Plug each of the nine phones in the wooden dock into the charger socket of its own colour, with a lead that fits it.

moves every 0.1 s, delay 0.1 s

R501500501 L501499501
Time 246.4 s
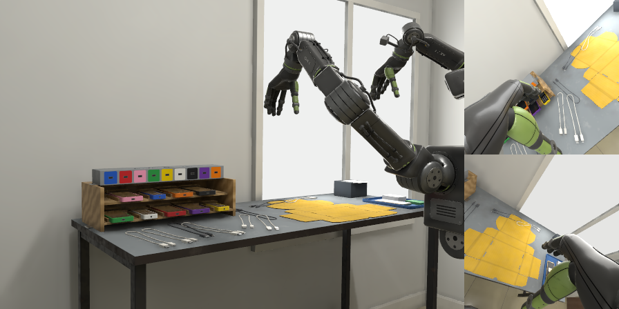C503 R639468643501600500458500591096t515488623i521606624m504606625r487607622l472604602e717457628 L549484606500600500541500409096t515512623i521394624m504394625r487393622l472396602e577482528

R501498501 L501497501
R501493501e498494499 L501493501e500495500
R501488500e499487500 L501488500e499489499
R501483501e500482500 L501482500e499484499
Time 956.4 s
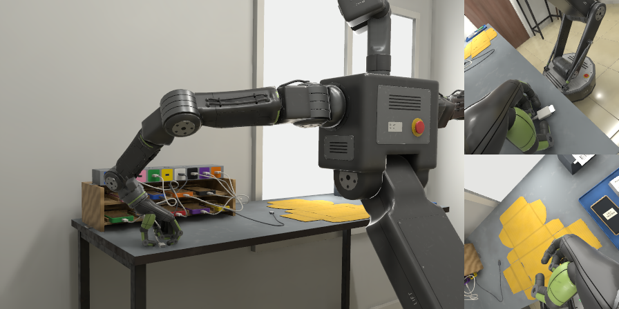C503 R636511700423541451500577564009t517530607i518564608m506544574r490540566l479539559e704477636 L458579547506598484407500464015t518474606i518432607m507457574r490460566l478461559e475491510

hold
L500503500
Lt500496501i500504501
hold
L500503499i501504501
Lt500496500i501505500
hold
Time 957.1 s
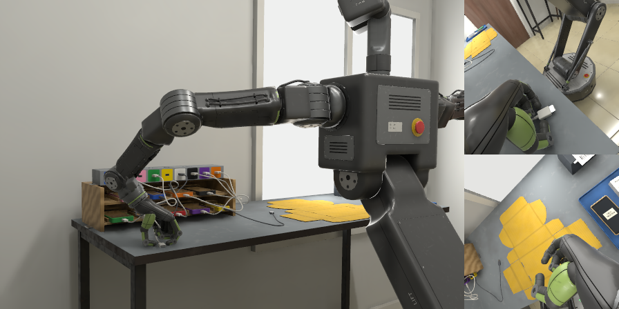C503 R636511700423541451500577564009t517530607i518564608m506544574r490540566l479539559e704478636 L458579547506599484407500464012t518473606i518435608m507457574r490460566l478461559e475491509

L501503499i500505500
Lt499502500i500504500
Li500504501
Li500504501
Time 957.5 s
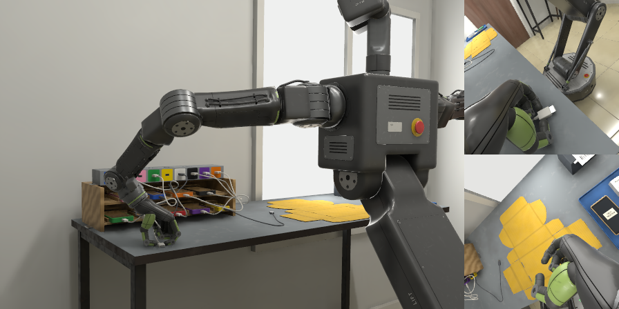C503 R636511700423541451500577564009t517530607i518564608m506544574r490540566l479539559e704478636 L458579547506598484407500464008t518471606i518440607m507457574r490460566l478461559e475491509

Li500504501
Li500504501
Li500505500
L498503498500500500500
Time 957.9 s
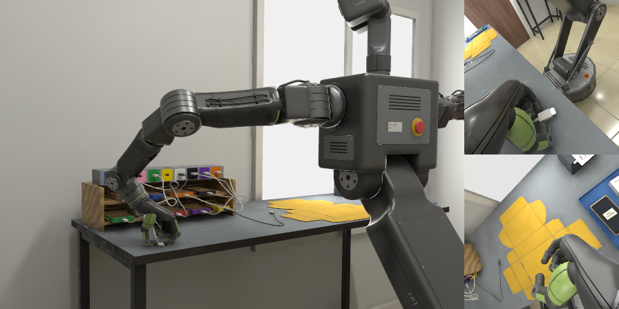C503 R636511700423541451500577564009t517530607i518564608m506544574r490540566l479539559e704477636 L458579548506598484407500464008t518473606i519443608m507457574r490460566l478461559e475491509

Li500501500
Lt500495499i501503498m500500499r500499499l501500499
Lt500491498i501507496m500500497r500500497l501500497
L499502498t501490497i502509495
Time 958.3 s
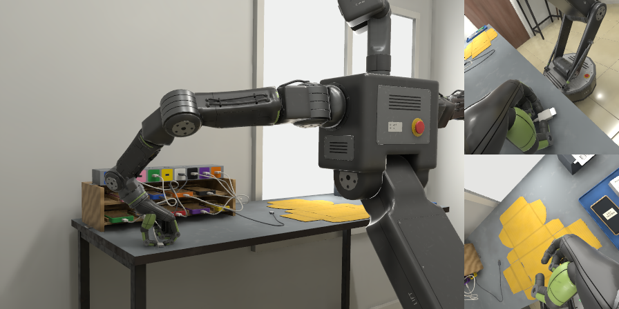C503 R636511700423541451500577564009t517530607i518564608m506544574r490540566l479539559e704477636 L458579547506599484407500464006t518472606i519444607m507457574r490460565l479461559e475491510

L500498498m500500497r500500497
L501494498t500493496i502511494m500500497r500500497l501499498
L501490499t499496497m500500497r500500497l501499498
L501487499t498499498i500508496m500500497r500500497l500499498
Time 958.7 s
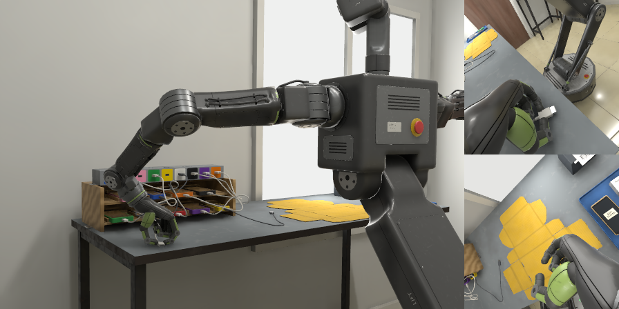C503 R636511700423541451500577564009t517530607i518564608m506544574r490540566l479539559e704478636 L458578547506598484407500464004t519469607i519442609m507457570r490460562l479460555e475491509

L501484499t498500498i501506497m500500497r500500497l500500498
L500483500i502507496m500500497l500500498
L500489500m500500497r500499498l500499498
Lm500500497
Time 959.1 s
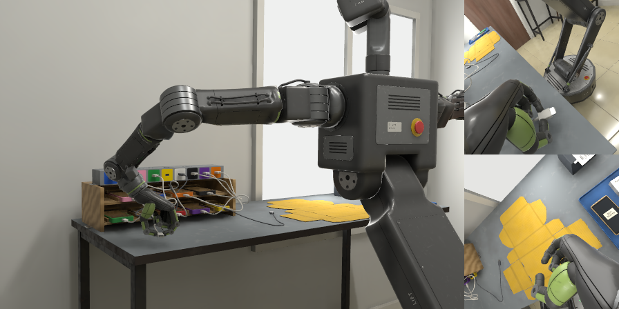C503 R636511700423541451500577564009t517530607i518564608m506544574r490540566l479539559e704478636 L458572547506599484407500464005t517470606i519443608m507457566r490460559l479460553e476489506

hold
Lt500499499i500506497m500499499r499499499l500499499
hold
hold
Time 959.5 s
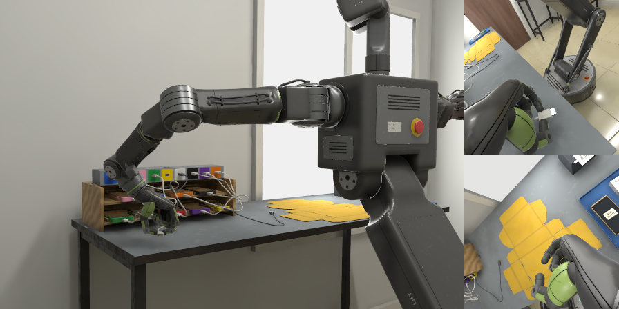C503 R636511700423541451500577564009t517530607i518564608m506544574r490540566l479539559e704477636 L458572547506598484407500464006t517470606i519443608m507456563r490459557l478459551e476489505

Lm500499499r500499499
L500498499t500497498i501506496
L499490502t500495497i501508495r500498499
L498479506
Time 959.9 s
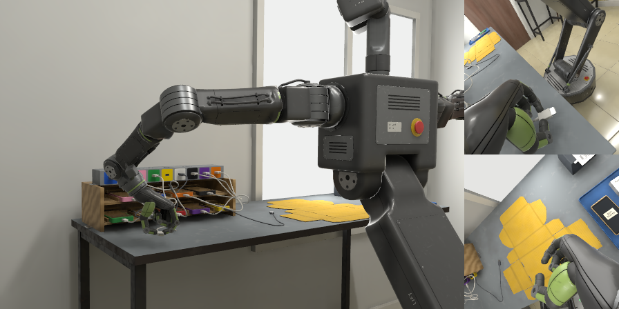C503 R636511700423541451500577564009t517530607i518564608m506544574r490540566l479539559e704477636 L457570548506598484407500464006t518470606i518443608m507455562r490458556l478458551e476488505

L498473509500502500500i502509495
L498471510500504500500
L497471513500513500500
Re500501500 L496472515500523500500e494491524
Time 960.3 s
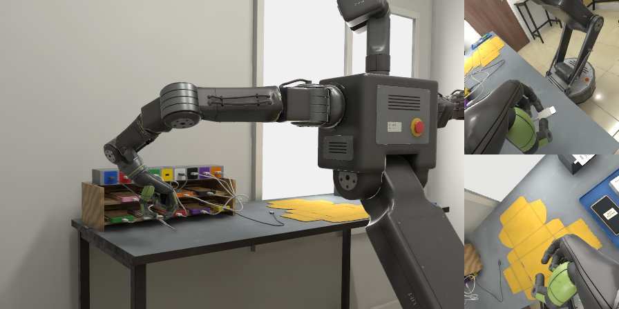C503 R636511700423541451500577564009t517530607i518564608m506544574r490540566l479539559e704477636 L456559551505599484405500470006t518469607i519443609m507455562r490457556l478458551e476487505

L497476515499528499500t500495496i502511493
L497481514499529499500t499497497i501510494
L497484514499529500500t500495496i502511493
L497484514499529500500t499497497i501510494
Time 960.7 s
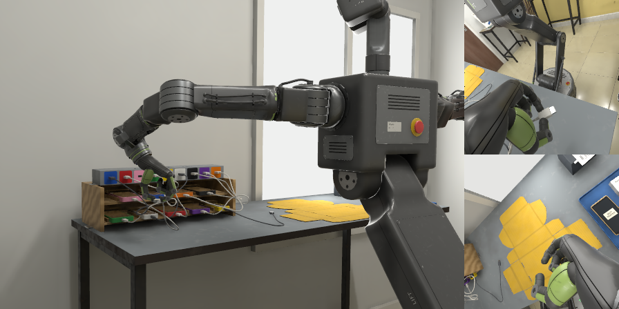C503 R636511700423541451500577564009t517530607i518564608m506544574r490540566l479539559e704478636 L454549559497598482402500517005t518469607i519443609m507455562r490457556l478458551e473483519

L497483513499529499500
L497484513500529499500i500510494
L497484514500529500500
L497484514499529500500e501488520
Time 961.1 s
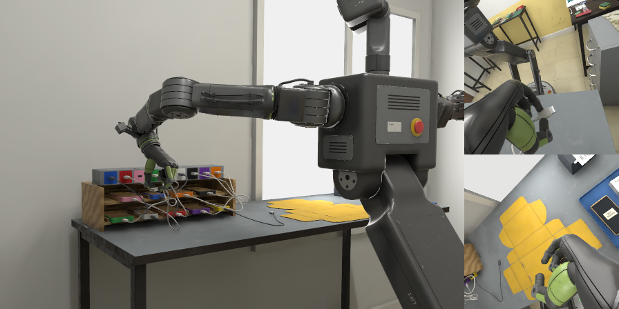C503 R636511700423541451500577564009t517530607i518564608m506544574r490540566l479539559e704478636 L453543564491598485416501554006t518469607i518443608m507455562r490457556l478458551e473481526

L496485514499529500500e502483520
L496486514499529500500e503483517
L496487514500529500500e503485513
L496488515500529500500
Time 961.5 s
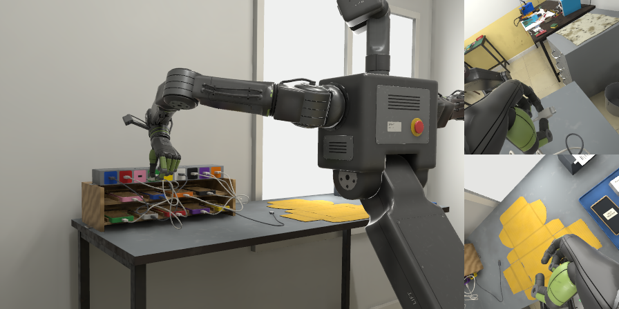C503 R636511700423541451500577564009t517530607i518564608m506544574r490540566l479539559e704478636 L450537572484598490453502588006t518469607i519443609m507455562r490457556l478458551e474473535

L496490516499529500500
L495493517499529500500
L494496518500529500500
L494499518500529501500
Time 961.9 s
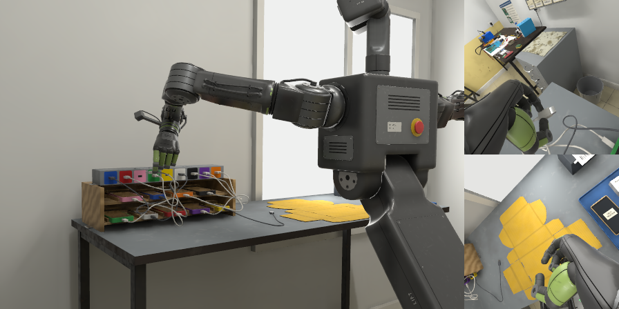C503 R636511700423541451500577564009t517530607i518564608m506544574r490540566l479539559e704478636 L448534579481598496490502599006t518469607i519443609m507455562r490457556l478458551e475471538

L495501518500529501500
L495501518500529500500
L494500518500529500500
L493500518500529500500
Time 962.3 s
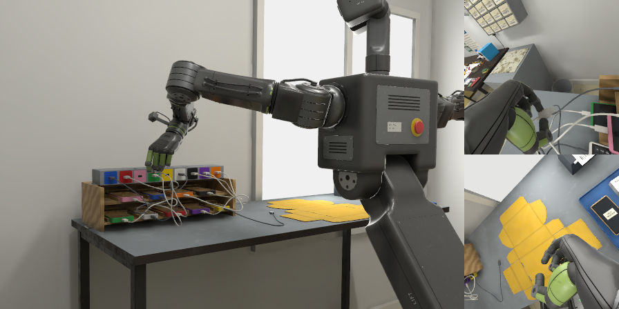C503 R636511700423541451500577564009t517530607i518564608m506544574r490540566l479539559e704478636 L445534590481598506540503592006t518469607i519443609m507455562r490457556l478458551e475469539

L493501518500529500500
L493501518500529501500t499496497e500496495
L491503521500524501500t499494496i502512493
L488505523500517500500t499492495i502514491
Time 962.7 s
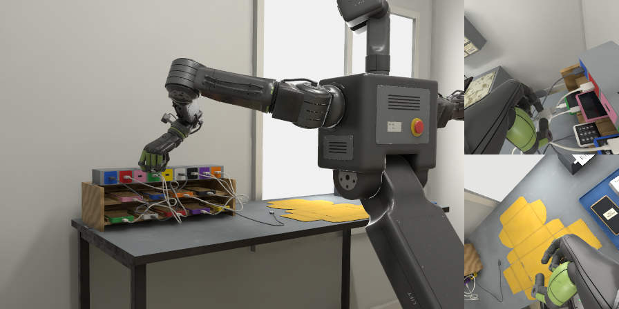C503 R636511700423541451500577564009t517530607i518564608m506544574r490540566l479539559e704478636 L442535597483598512571503570005t518469607i519442609m507455562r490457556l478458551e475468537

L487507522500509500500t499494496i502512493e500512514
L487507519t499493495i502514491
L489506515t499495496i501513492
L491504512501500500500t499498497i502510494
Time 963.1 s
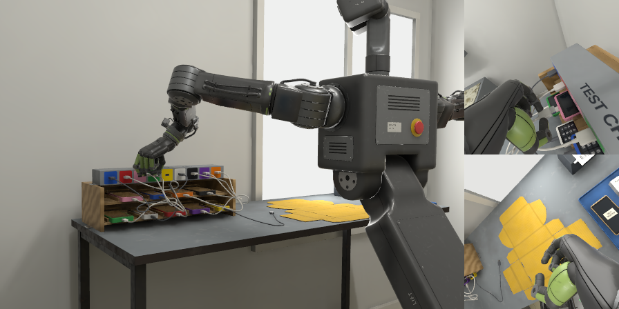C503 R636511700423541451500577564009t517530607i518564608m506544574r490540566l479539559e704478636 L436538608485598514579504561005t518468607i520442609m507455562r490457556l478458551e476472545

L495502506
hold
hold
hold
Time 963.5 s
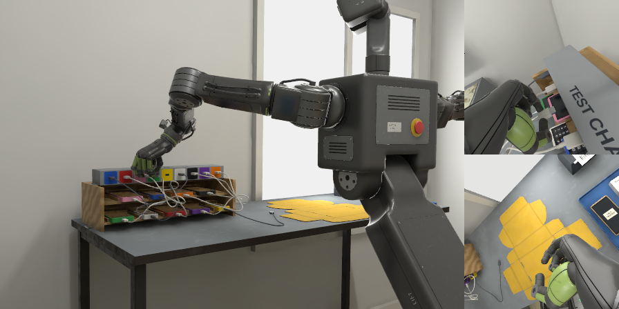C503 R636511700423541451500577564009t517530607i518564608m506544574r490540566l479539559e704478636 L435539610485598514579503561006t518469607i518443609m507455562r490457556l478458551e476472546

hold
L499499499
L499499498
hold
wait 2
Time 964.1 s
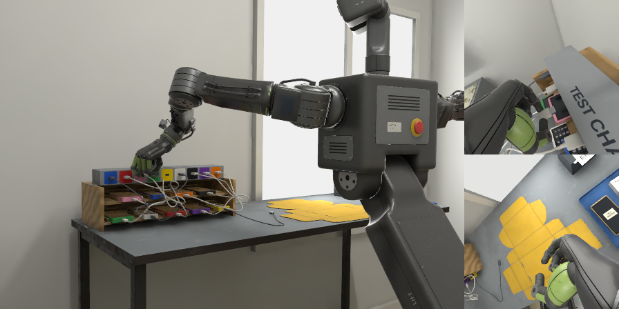C503 R636511700423541451500577564009t517530607i518564608m506544574r490540566l479539559e704478636 L435539610485598514579503561006t518469607i518443609m507455562r490457556l478458551e476472546

L497502503500502500500
L495504506499504499500
L496503507499504499500
L497500505
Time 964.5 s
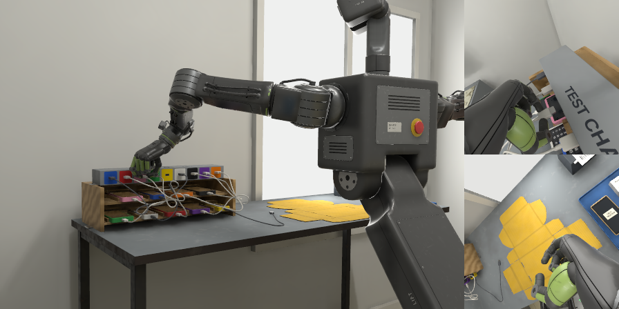C503 R636511700423541451500577564009t517530607i518564608m506544574r490540566l479539559e704478636 L433540612486598514582503558006t518469607i518443609m507455562r490457556l478458551e476473548

L498499503
L498499501
hold
hold
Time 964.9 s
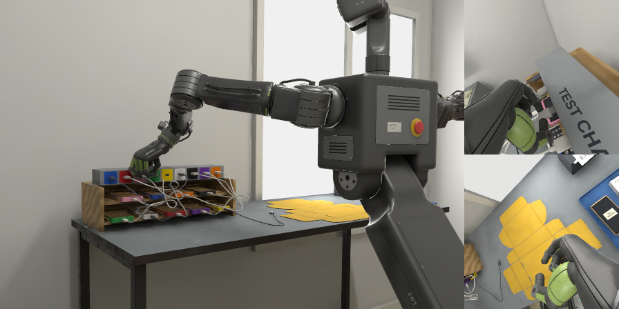C503 R636511700423541451500577564009t517530607i518564608m506544574r490540566l479539559e704478636 L432541613487598514582503557006t518469607i518443609m507455562r490457556l478458551e477473549

L500499499t500495496i503512492
L499499500t500494496i503513492
Lt500493496
L499500500
L499499501
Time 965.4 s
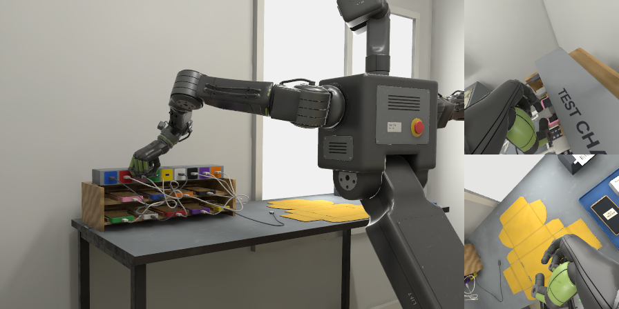C503 R636511700423541451500577564009t517530607i518564608m506544574r490540566l479539559e704478636 L432541614486598514582503557005t518469607i518442609m507455562r490457556l478458551e477473550

L499499501
L499499501500500501500t499492494i503514490
L498499502t500490493i504516489
L498499503t500488492i504519487
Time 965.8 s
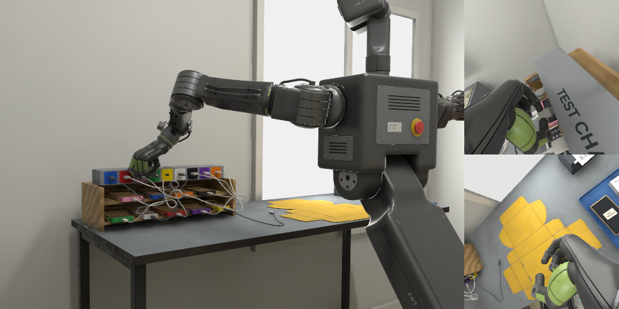C503 R636511700423541451500577564009t517530607i518564608m506544574r490540566l479539559e704478636 L432541614486598514582504558005t518469607i518442609m507455562r490457556l478458551e477474551

L498499503t501485491i504521485
L498499502501500499500t501483489i505522483
Lt502481487i506524481
hold
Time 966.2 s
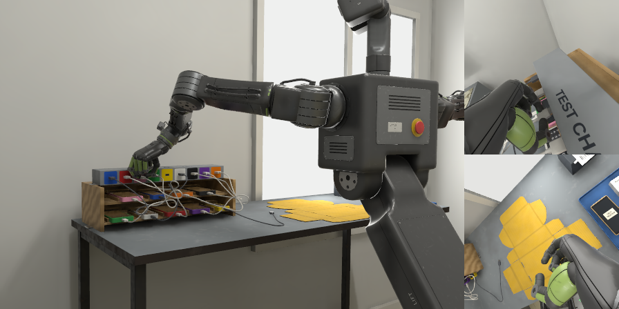C503 R636511700423541451500577564009t517530607i518564608m506544574r490540566l479539559e704478636 L431541615487598514581503558005t517469607i519442609m507455562r490457556l478458551e477474551

hold
L500499499
L501499497
L502498497499503499500
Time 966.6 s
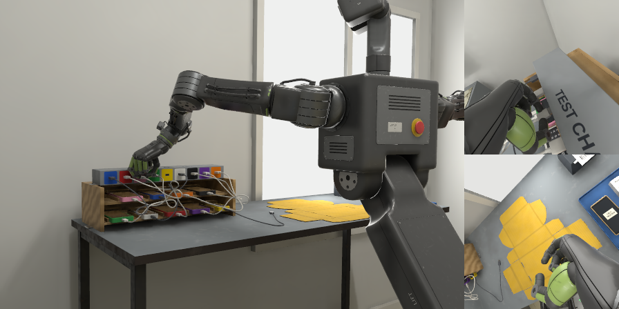C503 R636511700423541451500577564009t517530607i518564608m506544574r490540566l479539559e704478636 L432541615487598514582503558005t517468608i518442609m507455562r490457556l478458551e477474551

L502497498499505498500t501484489i505521484r500500499
L501497498500504498500t501489492i504517488m500499499r500499498l500499499
Lt500494494i503513491
Lr500500499
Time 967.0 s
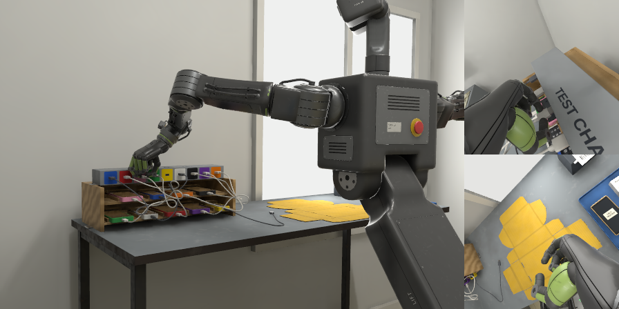C503 R636511700423541451500577564009t517530607i518564608m506544574r490540566l479539559e704478636 L432540614489598514585502553005t518468608i518442609m507455562r490457555l478458551e477473549

Lr500500501l500501500
hold
hold
Lm500501501l501500501
hold
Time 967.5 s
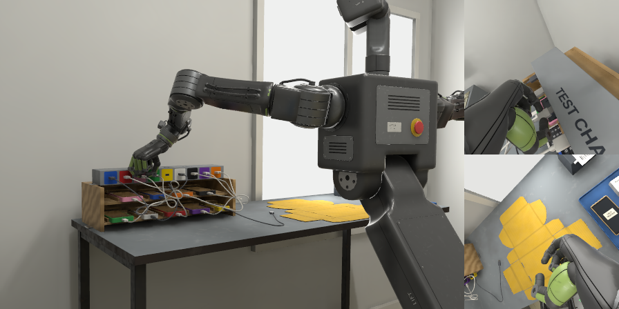C503 R636511700423541451500577564009t517530607i518564608m506544574r490540566l479539559e704478636 L432540614490598514585501553005t518468607i518442609m507455562r490456556l478458551e477473549

hold
L500499499501501500500
L499499499501503499500
L499499499501503498500
hold
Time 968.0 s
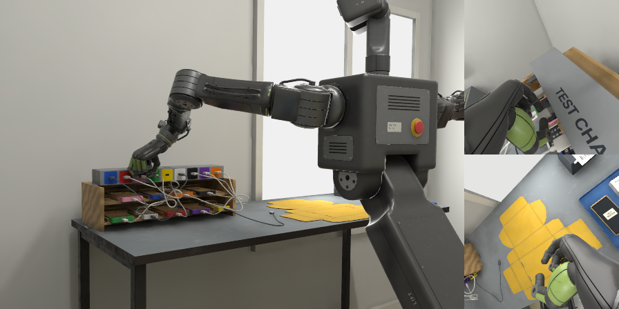C503 R636511700423541451500577564009t517530607i518564608m506544574r490540566l479539559e704478636 L432540614491598515586500551005t518468607i518442609m507455562r490456556l478458551e476473548

L499499500
hold
L499499501
L499499501499500501500
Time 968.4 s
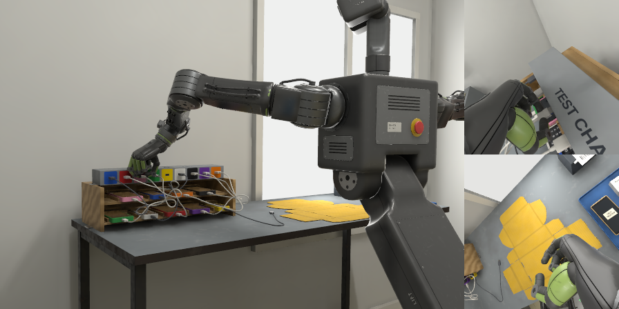C503 R636511700423541451500577564009t517530607i518564608m506544574r490540566l479539559e704478636 L432540615492598516586499551005t518468607i518442609m507455562r490456556l478458551e476473548

L499499501t499493494i503515491r500501500
L498499502501501500500t499490493i503517489
Lt500488491i504519487
Lt500485490i504521485
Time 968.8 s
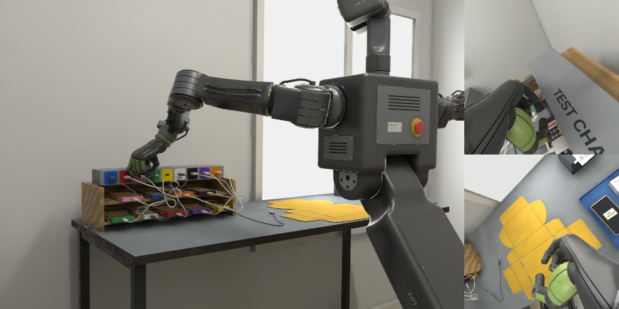C503 R636511700423541451500577564009t517530607i518564608m506544574r490540566l479539559e704478636 L431540615491598515587500550005t517468607i519442609m507455562r490457556l478458551e477474549

Lt501483488i504522483
Lt502481487i505524481
hold
L501499501500498500500t503478484i506526478
L501499502500495500500i506527477
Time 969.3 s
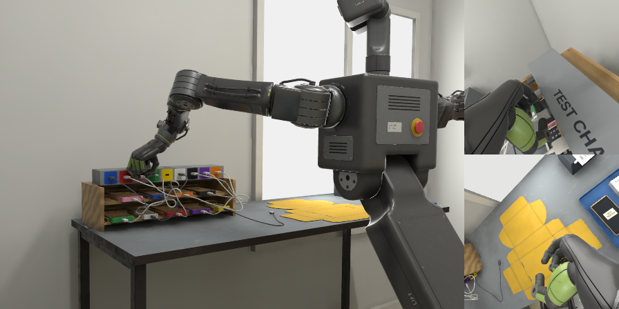C503 R636511700423541451500577564009t517530607i518564608m506544574r490540566l479539559e704478636 L431540615491598516587500550005t517468607i519442609m507455562r490457556l478458551e476474548

L501499502500495500500
L500499502501497500500t503478483
L498499503501499499500
L497499504501499498500
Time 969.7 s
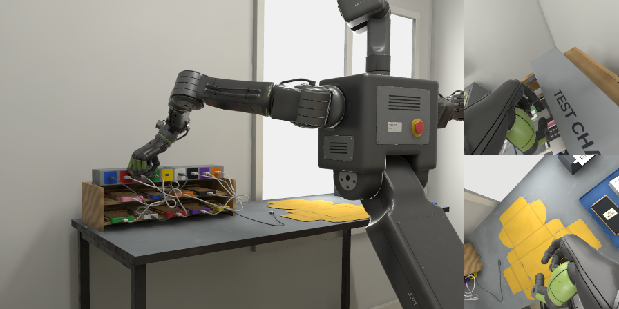C503 R636511700423541451500577564009t517530607i518564608m506544574r490540566l479539559e704478636 L432540615491598515583500555004t517467607i519441609m507455562r490457556l478458551e477474551

L497499505501498499500
L498499506500499501500
L498499506500499501500
hold
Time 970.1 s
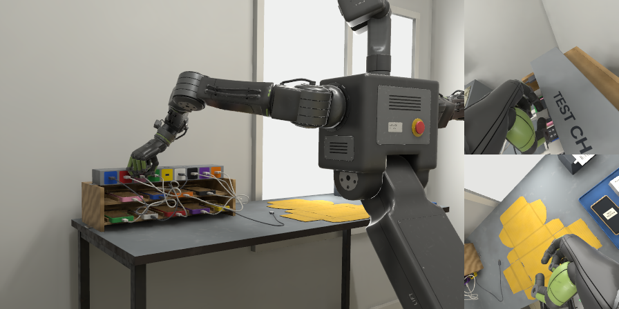C503 R636511699423541451500577564009t517530607i518564608m506544574r490540566l479539559e704478636 L431540616491598515582499557004t515466607i518441609m507455562r490457556l478458551e478474552

hold
L499499506501496500500i507529475
L500499506502491499500t506478483
L499499507501493499500
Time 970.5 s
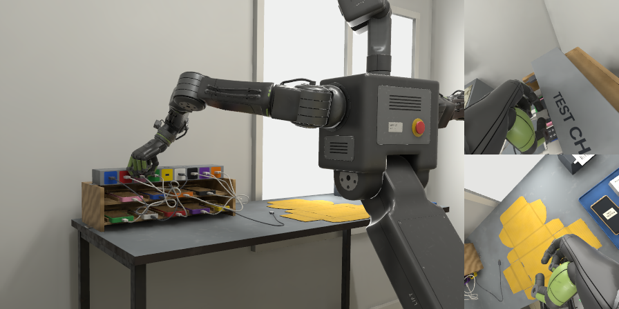C503 R636511699423541451500576564009t517530607i518564608m506544574r490540566l479539559e704478636 L431540616490598515580499560004t514466607i518440609m507455562r490457556l478458551e478475554

L498499507501497499500
L498499507501498499500
L498500506501498499500
L498499505
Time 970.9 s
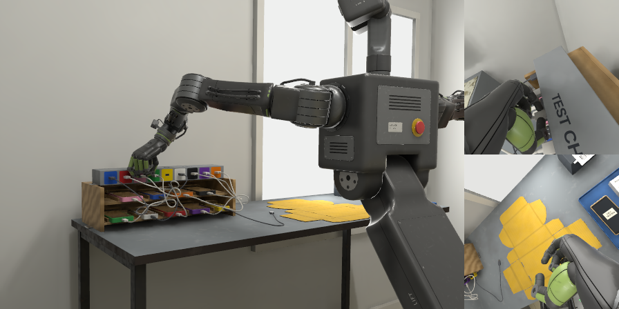C503 R636511699423541451500577564009t517530607i518564608m506544574r490540566l479539559e704478636 L431540617491598515574497567003t514466606i518440609m507455562r490457556l478458551e479475557

L498499505500499501500
L499499504500499501500
hold
L499498503t507480486
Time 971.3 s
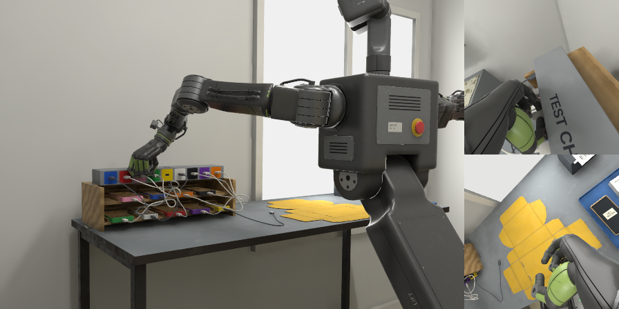C503 R636511700423541451500577564009t517530607i518564608m506544574r490540566l479539559e704478636 L431540618490598514573497568002t514465605i518441608m507455562r490457556l478458551e480476558

hold
Li507528479
L499497502500501500500
L500498501500502500500t507481487i507527480
L500498500501503500500
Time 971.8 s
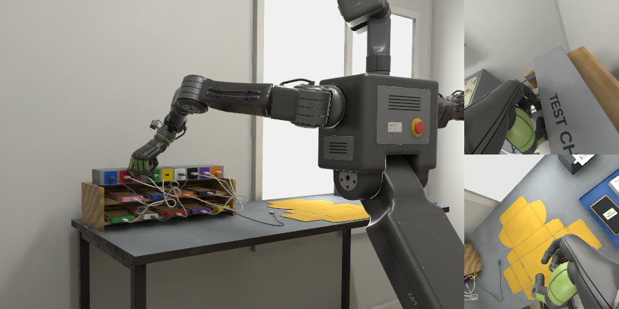C503 R636511700423541451500577564009t517530607i518564608m506544574r490540566l479539559e704478636 L431540618491599514574497568002t515465606i518441608m507455562r490457556l478458551e480476558

L500498499t506484492i505521486
L500497499500501501500t501495497i501508496
L500497499t499501500i500499500
L501497497500501500500t499503500i500497500
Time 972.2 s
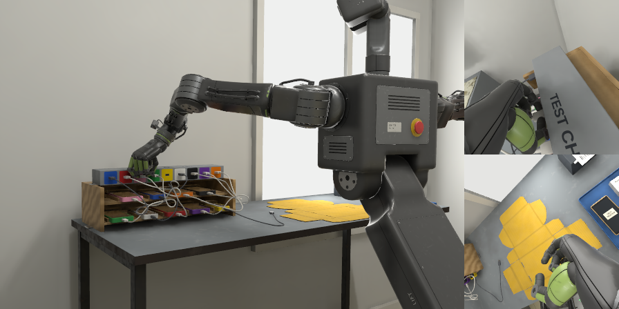C503 R636511700423541451500577564009t517530607i518564608m506544574r490540566l479539559e704478636 L431540618490598515575497566003t515466606i518441609m507455562r490457556l478458551e479475556

L503498494t500505500i500496499
L508499488500501500500t501507501i499494499m500501505r500502503l500502504
L512500484t502506501m500501506r500503504l500501503
L508501488t503505500i500498499m500500507r500502506l501502505
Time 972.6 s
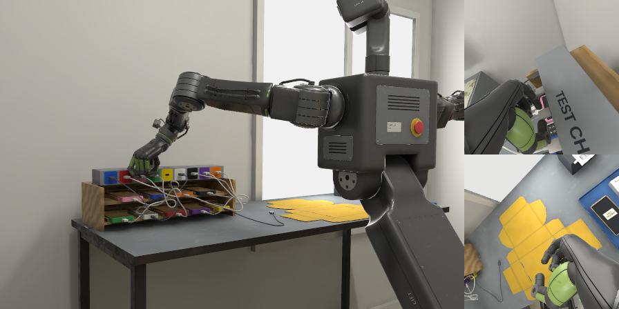C503 R636511700423541451500577564009t517530607i518564608m506544574r490540566l479539559e705478636 L434540614491598515576497565013t515473607i517434608m507456566r490459559l478460554e477474551

Lt502500500m500500506l500500503
Lt501498500i500501500m500500505l500500503
Lt500495500i500505500m500501504r500500504l500501504
Lt500495500l501501503
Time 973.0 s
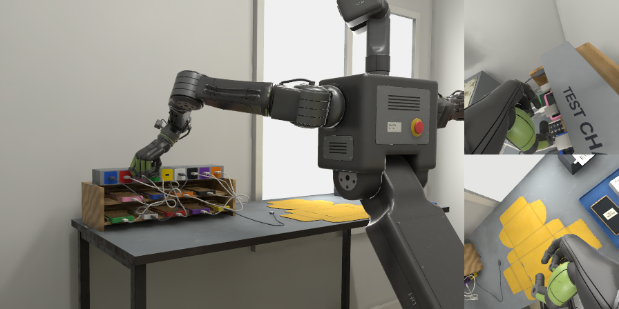C503 R636511700423541451500577564009t517530607i518564608m506544574r490540566l479539559e704478636 L434540613491598515576497565013t518473607i517434608m507456573r490460563l478460557e477474550

Li501504500
Li500502500
Lt500498499
Lt500500499i500503499
Lt501492496i502510496m500500498r500500498l500500498
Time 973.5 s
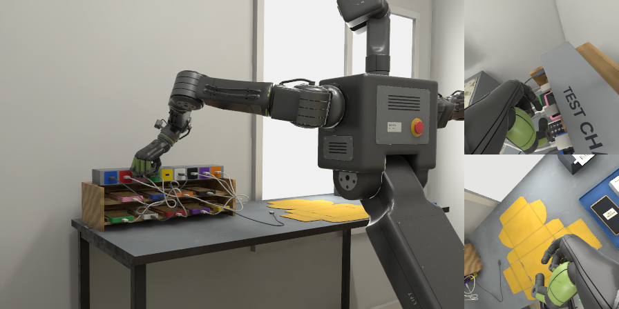C503 R636511700423541451500577564009t517530607i518564608m506544574r490540566l479539559e704478636 L434540613491598515576497565005t517468606i518439608m507457574r490460566l479461560e477474550

Lt500498499i500503499m499499500r499500500l500500499
Lt500500501i500497501r500500501l500500501
Ll500500501
hold
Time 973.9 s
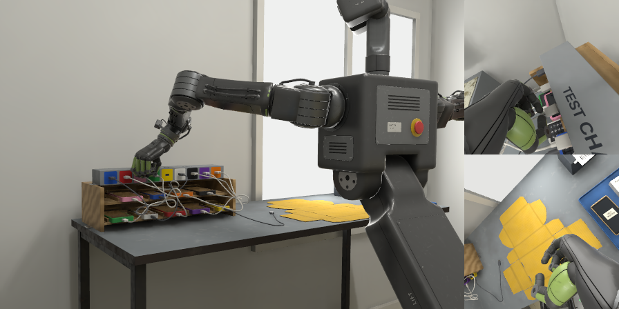C503 R636511700423541451500577564009t517530607i518564608m506544574r490540566l479539559e704478636 L434540613491598515576497565000t518465605i519443606m506456574r490460566l479461559e477474550

Li499499501
hold
L500500498501500501500
L500501498504502504500
L500501497508503507500
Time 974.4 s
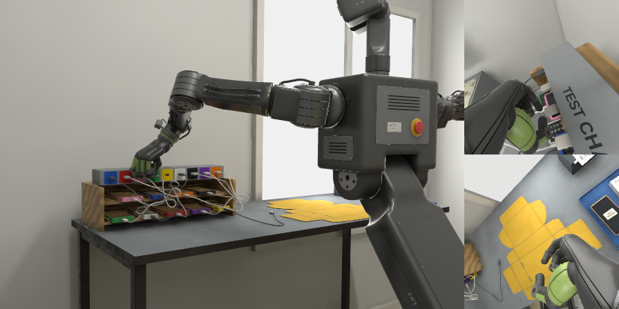C503 R636511700423541451500577564009t517530607i518564608m506544574r490540566l479539559e704478636 L434541613489598517576497564003t518466606i518440608m506456574r490460566l479461560e476474548

L500501497509504508500
L500502497510504509500
L499502497510504509500
L500502498509504508500
